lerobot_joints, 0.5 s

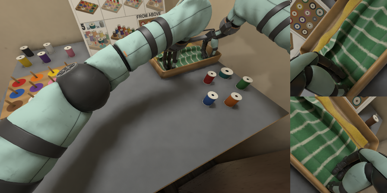R joints 112 56 -70 47 122 -95 22, 747 -281 23, -29 -13 -95, 87 38 -31, 15, tips 12 26 105, 18 53 105, 3 53 105. L joints 119 7 -52 42 92 -122 115, 670 -104 22, -23 -8 -97, -91 -33 24, 14, tips 12 -27 105, 18 -53 106, 3 -54 105. Torso joints 53. Base. Head 0 28. Camera 305 -1 314, 60 0 -80, 0 -100 0
{"right_j1.pos": 112.1, "right_j2.pos": 55.6, "right_j3.pos": -70.3, "right_j4.pos": 47.0, "right_j5.pos": 122.3, "right_j6.pos": -95.3, "right_j7.pos": 21.7, "right_grip.pos": 18, "right_thumb_x.pos": 12.2, "right_thumb_y.pos": 25.8, "right_thumb_z.pos": 104.6, "right_index_x.pos": 17.8, "right_index_y.pos": 53.3, "right_index_z.pos": 105.2, "right_middle_x.pos": 3.5, "right_middle_y.pos": 53.3, "right_middle_z.pos": 105.4, "left_j1.pos": 118.5, "left_j2.pos": 7.1, "left_j3.pos": -52.1, "left_j4.pos": 42.2, "left_j5.pos": 92.2, "left_j6.pos": -121.8, "left_j7.pos": 114.9, "left_grip.pos": 17, "left_thumb_x.pos": 12.2, "left_thumb_y.pos": -26.7, "left_thumb_z.pos": 104.7, "left_index_x.pos": 17.6, "left_index_y.pos": -53.1, "left_index_z.pos": 105.5, "left_middle_x.pos": 3.2, "left_middle_y.pos": -53.6, "left_middle_z.pos": 105.4, "t1.pos": 52.7, "forward.pos": 0.0, "left.pos": 0.0, "turn_left.pos": 0.0, "pan.pos": 0.0, "tilt.pos": 28.0}

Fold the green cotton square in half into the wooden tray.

{"right_j1.pos": 113.4, "right_j2.pos": 55.3, "right_j3.pos": -69.7, "right_j4.pos": 45.9, "right_j5.pos": 122.3, "right_j6.pos": -96.0, "right_j7.pos": 21.6, "right_grip.pos": 19, "right_thumb_x.pos": 12.3, "right_thumb_y.pos": 25.6, "right_thumb_z.pos": 104.7, "right_index_x.pos": 17.7, "right_index_y.pos": 53.4, "right_index_z.pos": 105.9, "right_middle_x.pos": 3.5, "right_middle_y.pos": 53.6, "right_middle_z.pos": 105.4, "left_j1.pos": 120.2, "left_j2.pos": 6.9, "left_j3.pos": -51.8, "left_j4.pos": 41.0, "left_j5.pos": 92.2, "left_j6.pos": -122.6, "left_j7.pos": 114.4, "left_grip.pos": 21, "left_thumb_x.pos": 12.5, "left_thumb_y.pos": -24.1, "left_thumb_z.pos": 105.2, "left_index_x.pos": 17.6, "left_index_y.pos": -53.3, "left_index_z.pos": 105.6, "left_middle_x.pos": 3.3, "left_middle_y.pos": -53.5, "left_middle_z.pos": 105.4, "t1.pos": 52.8, "forward.pos": 0.0, "left.pos": -0.1, "turn_left.pos": 0.0, "pan.pos": 0.0, "tilt.pos": 28.0}
